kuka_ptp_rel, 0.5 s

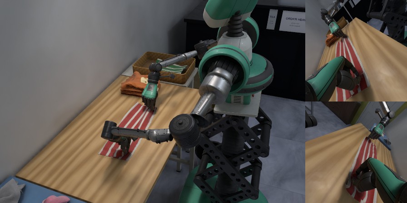R joints 51 34 -68 94 80 -59 -45, 422 -4 26, 0 0 -100, -4 100 0, 0, tips 15 38 123, 16 56 124, 7 44 68, -10 40 61, -21 39 56. L joints 29 67 -38 84 109 -73 -91, 414 361 27, 0 0 -100, -3 100 -1, 0, tips 15 -38 123, 16 -55 124, 7 -44 68, -10 -41 63, -22 -40 55. Torso joints 280. Base. Camera -97 1294 978, 31 -78 -55, -93 -35 -3

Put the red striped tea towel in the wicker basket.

R: GRIP(8.4)
R: SET_thumb({thumb_x 0.6, thumb_y -3.0, thumb_z 0.2})
R: SET_index({index_x -0.1, index_y 3.0, index_z -0.1})
R: SET_middle({middle_x 0.1, middle_y 0.3, middle_z 3.5})
R: SET_little({little_x -0.3, little_y -0.1, little_z 1.1})
L: GRIP(8.6)
L: SET_thumb({thumb_x -0.1, thumb_y 2.4, thumb_z 0.2})
L: SET_index({index_x 0.2, index_y -2.9, index_z 0.2})
L: SET_middle({middle_x 0.1, middle_y 0.0, middle_z 3.3})
L: SET_ring({ring_x 0.1, ring_y 1.4, ring_z 2.9})
L: SET_little({little_x 0.3, little_y -0.2, little_z 3.2})
